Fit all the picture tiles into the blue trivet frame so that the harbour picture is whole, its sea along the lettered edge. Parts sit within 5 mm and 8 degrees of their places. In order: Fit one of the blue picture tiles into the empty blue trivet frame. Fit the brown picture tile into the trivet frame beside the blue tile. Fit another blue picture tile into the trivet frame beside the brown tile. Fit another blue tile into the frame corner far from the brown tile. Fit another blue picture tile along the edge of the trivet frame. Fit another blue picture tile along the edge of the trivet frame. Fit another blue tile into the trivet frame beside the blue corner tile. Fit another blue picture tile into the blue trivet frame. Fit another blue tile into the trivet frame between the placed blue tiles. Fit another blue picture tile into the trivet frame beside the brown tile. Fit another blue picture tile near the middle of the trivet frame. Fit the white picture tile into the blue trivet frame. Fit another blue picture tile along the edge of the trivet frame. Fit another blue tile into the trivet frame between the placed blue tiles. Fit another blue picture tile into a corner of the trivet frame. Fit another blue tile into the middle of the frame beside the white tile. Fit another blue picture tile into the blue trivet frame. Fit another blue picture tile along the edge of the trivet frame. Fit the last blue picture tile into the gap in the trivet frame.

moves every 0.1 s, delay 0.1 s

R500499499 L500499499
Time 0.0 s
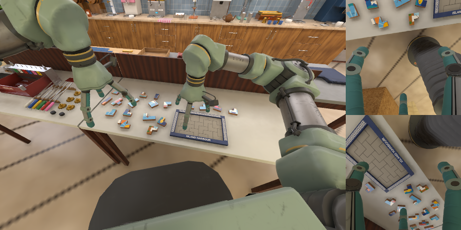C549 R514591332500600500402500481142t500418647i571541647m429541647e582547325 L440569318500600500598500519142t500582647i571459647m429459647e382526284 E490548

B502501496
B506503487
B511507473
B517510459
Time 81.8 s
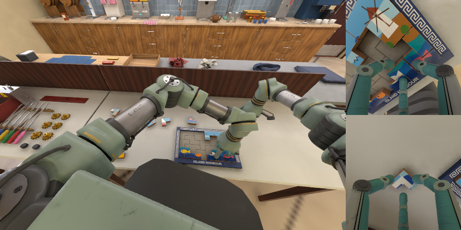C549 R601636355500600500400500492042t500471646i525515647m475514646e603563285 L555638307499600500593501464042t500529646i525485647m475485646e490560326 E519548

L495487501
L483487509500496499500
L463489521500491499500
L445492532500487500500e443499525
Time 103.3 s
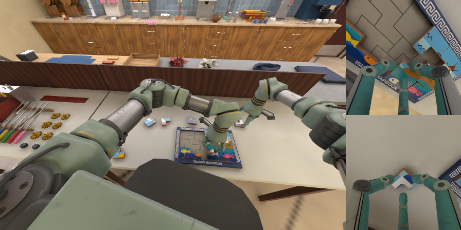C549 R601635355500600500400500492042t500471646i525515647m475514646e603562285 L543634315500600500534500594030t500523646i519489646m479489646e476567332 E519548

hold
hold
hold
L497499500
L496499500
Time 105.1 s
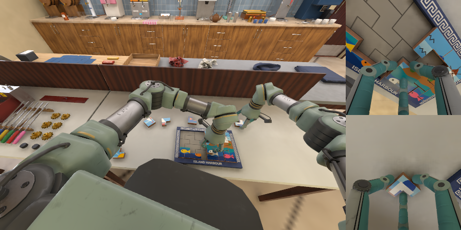C549 R601641355500600500400500492042t500471646i525515647m475514646e602566285 L543638316501600501535499594030t500523646i520489646m479489646e475569332 E519548

hold
Rt500504500i496498500m503498500 Lt500491496i490506495m511506495
Ri495497500m504498500 Lt500497499i497502499m504502499
Rt500504500m504498500 Lt500501500i501500500m499500500
R499499499t500504500i495497500m504498500 Lt500502500i501499500m498499500
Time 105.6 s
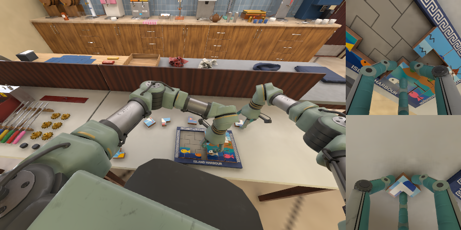C549 R601642355500600500400500492037t500474646i523513647m477513646e602566285 L543638316501600501535499594030t500523646i520489646m479488646e475569332 E519548

Rt500505500i498499500m504498500 Lt500503500i502498500m497499500
Rt500501499i497498498m502499499 Lt500504500i503498500m496498500
R498499498t500504498i492495496m507496497 Lt500512500i510494500m489494500
Rt500508496i487492493m512493494 Lt500517500i515491500m485491500
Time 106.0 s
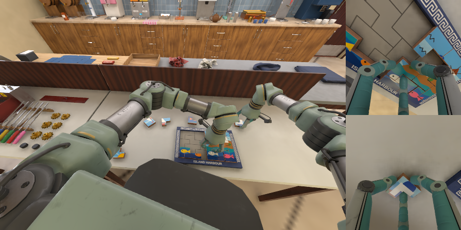C549 R601642355500600500400500492033t500476647i521512647m479513647e601566286 L543638316501600501535499594037t500527647i523487646m476487646e475569332 E519548

Rt500510496i486493494m513493494 Lt500514500i513492500
L499499499m491494500
Rt500509497
Lm499499500
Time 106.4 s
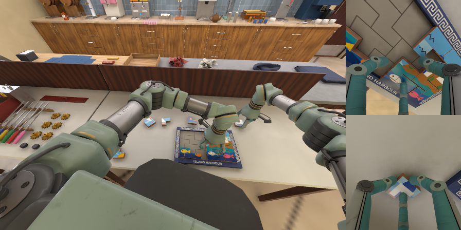C549 R601642355500600500400500492030t500477646i520511646m480512646e601566285 L543638316501600501535499594070t500543647i537479647m462478646e475569332 E519548

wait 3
Lm501501501
hold
hold
R498497498
R498492498 L499496500
R499486498 L498493500
R498479498500498500500 L497488500500502500500
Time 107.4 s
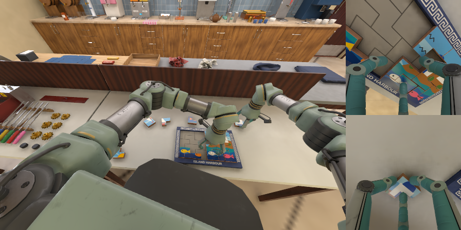C549 R601641355500600500400500492030t500477646i520511646m480512646e602566285 L543637316501600501535499594072t500544647i538478646m462478647e475569332 E519548

R495475497500494500500 L492486503500507500500
R487476493500479500500t500510496i486493494m514493494 L474487512500522500500
R478482488500463500500i485492493m514492493 L455490523500538500500m500500499
R471489485500450500500 L439494531500551500500
